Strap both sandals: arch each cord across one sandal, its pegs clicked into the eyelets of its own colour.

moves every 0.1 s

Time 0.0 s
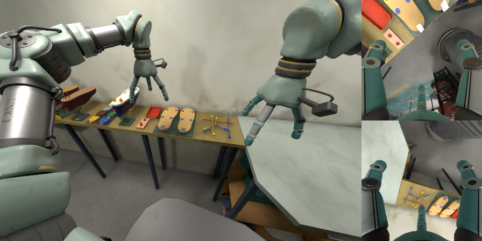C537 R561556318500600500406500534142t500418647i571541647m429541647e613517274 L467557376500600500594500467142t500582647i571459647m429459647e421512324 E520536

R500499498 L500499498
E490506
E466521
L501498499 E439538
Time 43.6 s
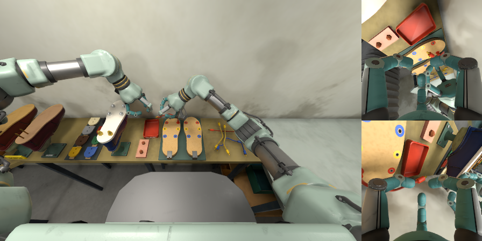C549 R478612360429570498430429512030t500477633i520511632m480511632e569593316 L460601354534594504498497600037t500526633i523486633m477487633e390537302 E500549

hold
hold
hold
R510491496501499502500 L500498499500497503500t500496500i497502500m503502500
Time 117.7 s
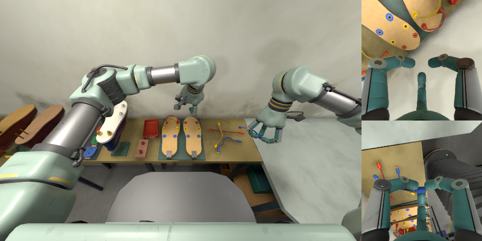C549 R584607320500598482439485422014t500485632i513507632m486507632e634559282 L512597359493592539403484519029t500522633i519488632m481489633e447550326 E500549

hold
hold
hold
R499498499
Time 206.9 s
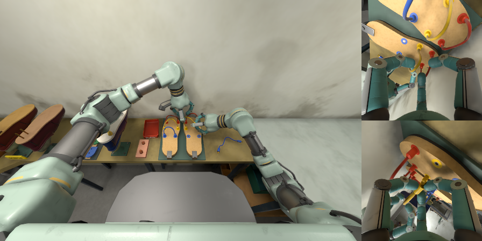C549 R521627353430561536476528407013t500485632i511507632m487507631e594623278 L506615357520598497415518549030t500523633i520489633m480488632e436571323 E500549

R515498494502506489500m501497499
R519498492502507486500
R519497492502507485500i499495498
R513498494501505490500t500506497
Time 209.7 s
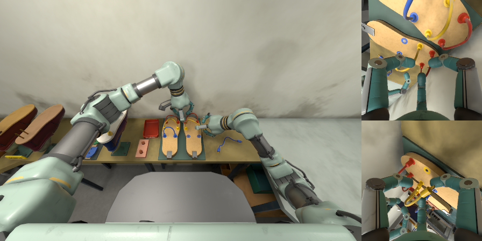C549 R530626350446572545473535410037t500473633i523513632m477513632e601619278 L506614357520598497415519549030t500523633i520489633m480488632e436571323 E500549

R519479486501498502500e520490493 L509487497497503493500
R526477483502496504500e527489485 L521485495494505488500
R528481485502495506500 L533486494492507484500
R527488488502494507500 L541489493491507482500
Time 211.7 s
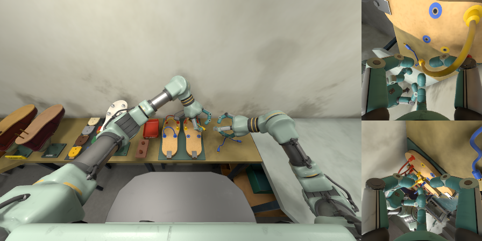C549 R547618343432561540479536409037t500473633i523513632m477513632e617614264 L530623346549582470443556560034t500525633i522488633m478487632e449588318 E500549

hold
hold
hold
hold
L503502498500501499500t500495500i496502500m503502500
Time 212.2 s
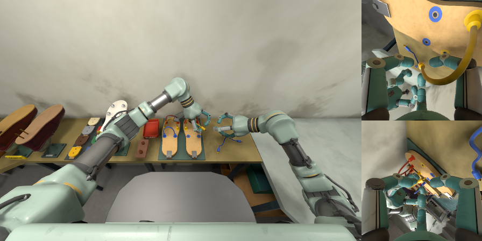C549 R547618343432561540479536409037t500473633i523513632m477513632e617614264 L530624346549582470443556560034t500525633i521488633m478487632e448589318 E500549

L506505497500501498500t500494500m504502500
L506505496i496503500m504502500
L502501498500500499500t500496500i496503500m504502500
Lt500497500i496503500m504503500
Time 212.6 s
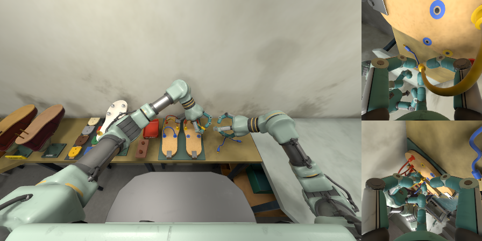C549 R547618343432561540479536409037t500473633i523513632m477513632e617614264 L532626345550581470444557560022t500518633i517491633m483490632e450591317 E500549

Lt500497500i495502500m504503500
Lt500497500i495502500m504503500
Lt500496500i495502500m504502500
Lt500496500i495503500m504502500
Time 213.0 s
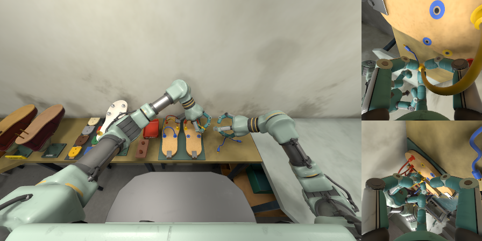C549 R547618343432561540479536409037t500473633i523513632m477513632e617614264 L532626345550581470444557560012t500514633i512493633m487493633e450591317 E500549

Lt500496500i495503500m504502500
Lt500498498i496503497m504502497
Lt500492493i488507489m512507490
Lt500486488i481511481m519511482
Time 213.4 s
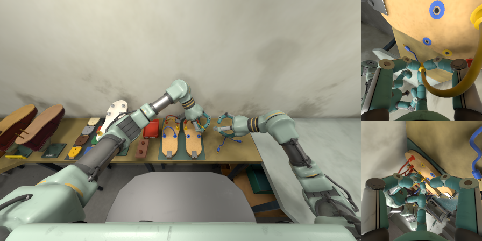C549 R547618343432561540479536409037t500473633i523513632m477513632e617614264 L532626346550581470444557560008t500513631i509494632m489494632e450591317 E500549

Lt500485488i480512480m520512481
Lt500486490
Li481512482
Lt500486491m520511481
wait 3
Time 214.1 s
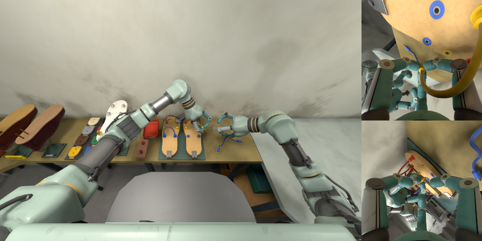C549 R547618343432561540479536409037t500473633i523513632m477513632e617614264 L532626345550581470444557560008t500512631i509494632m489494632e450591317 E500549

L499498501502497507500
L498498503505495514500
L498497506507494519500
L497498507507493520500
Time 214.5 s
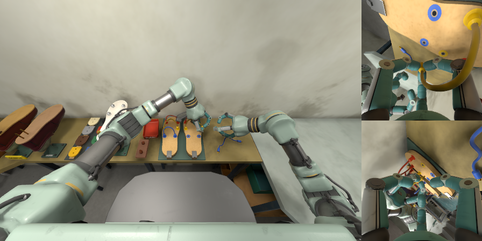C549 R547618343432561540479536409037t500473633i523513632m477513632e617614264 L531626347540588476434546559008t500512631i509494632m489494632e452586319 E500549

L496499509507493521500
L495500509507493521500
L495501509507493521500
L496502509507493520500
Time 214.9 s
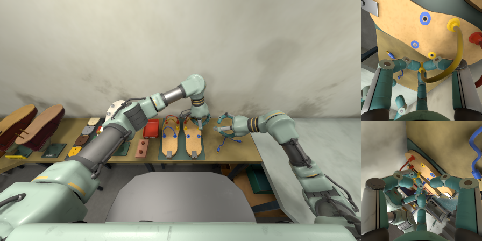C549 R547618343432561540479536409037t500473633i523513632m477513632e617614264 L529627351517598486420522556008t500512631i509494632m489494632e460577321 E500549

L497505508507493520500t500487491m521510480
L498508505506494519500
L498506502505496513500
hold
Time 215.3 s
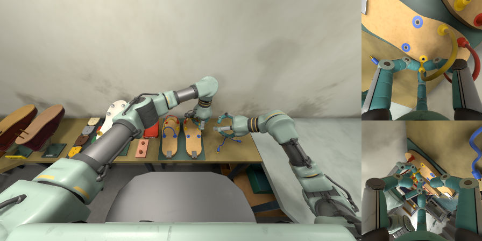C549 R547618343432561540479536409037t500473633i523513632m477513632e617614264 L528630354495600494413499550008t500512631i509494632m489494632e470572321 E500549

hold
L498498499500500500500
hold
hold
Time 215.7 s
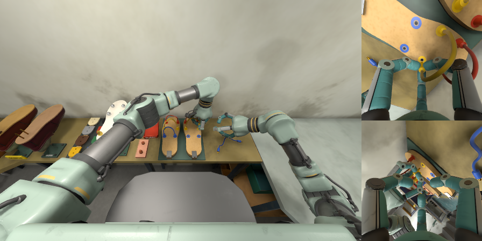C549 R547618343432561540479536409037t500473633i523513632m477513632e617614264 L527630354494600495413497550008t500512631i510494632m490494632e471572321 E500549

hold
hold
Lt500487492i480512481m520511481
hold
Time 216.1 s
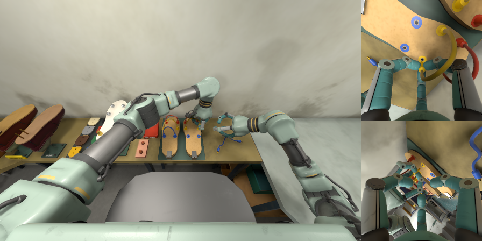C549 R547618343432561540479536409037t500473633i523513632m477513632e617614264 L527630354494600494413497550008t500512631i510494632m490494631e470572321 E500549

hold
hold
hold
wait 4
L500504499501500499500
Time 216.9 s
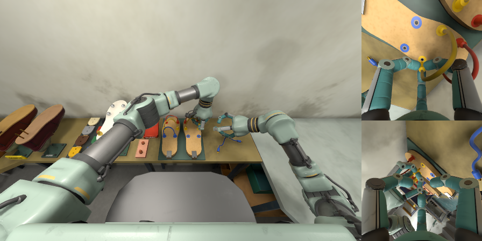C549 R547618343432561540479536409037t500473633i523513632m477513632e617614264 L527630354494600495413497550007t500512631i510495632m490494631e470572321 E500549

L500508499502500499500
L500511499502500499500i479511480
L499509499
L499508499
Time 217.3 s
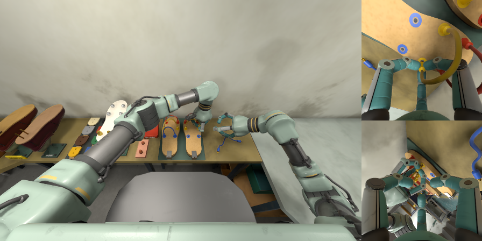C549 R547618343432561540479536409037t500473633i523513632m477513632e617614264 L528634354495600496413497549007t500512631i510494632m490494631e470574320 E500549

L499507499
L499505498
hold
hold
L499505498
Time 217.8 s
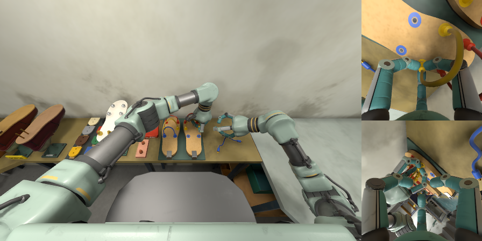C549 R547618343432561540479536409037t500473633i523513632m477513632e617614264 L528635355495600497413497550008t500512631i510494632m490494631e470575320 E500549

L499509498
L499512498
L499513498
Lm519511482
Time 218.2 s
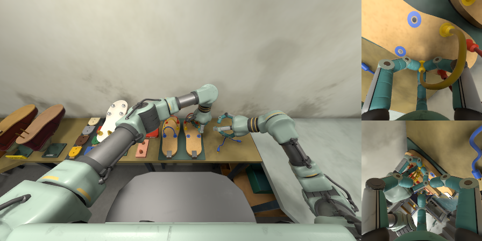C549 R547618343432561540479536409037t500473633i523513632m477513632e617614265 L528637355495600497413497550008t500512631i510494632m490494631e471576320 E500549

Lt500486490i480511482m519511484
L499505498
L499501498
L499500498
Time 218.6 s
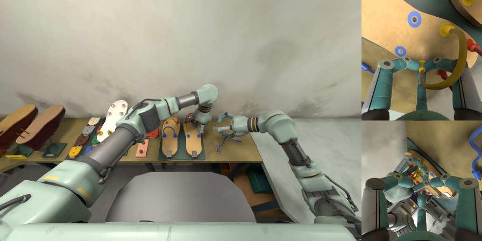C549 R547618343432561540479536409037t500473633i523513632m477513632e617614265 L528637355495600497413497550008t500513631i510495632m490494630e471576320 E500549

hold
L499500498
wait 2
L499498498
hold
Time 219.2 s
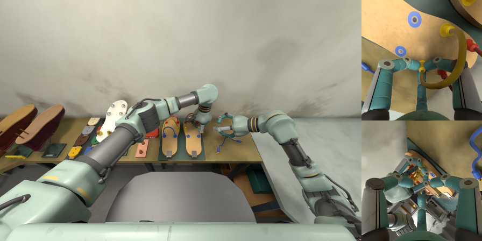C549 R547618343432561540479536409037t500473633i523513632m477513632e617614264 L528636354495600497413497550008t500513631i510495632m490494631e470576320 E500549

hold
L499499498t500488492i483509485m515509487
Lt500490493i485508487m513508489
hold
Lt500488492i483509485m515509487
Lt500487491i482510483m517510485
Lt500485490i480511481m519511483
Rt500504500i497499500m503498500 Lt500489492i484509486m515509487
Rt500503499i498499499m502499499 Lt500496498i494503496m506503497
Rt500503500i498499500m502499500 Lt500501500i501500500m499500500
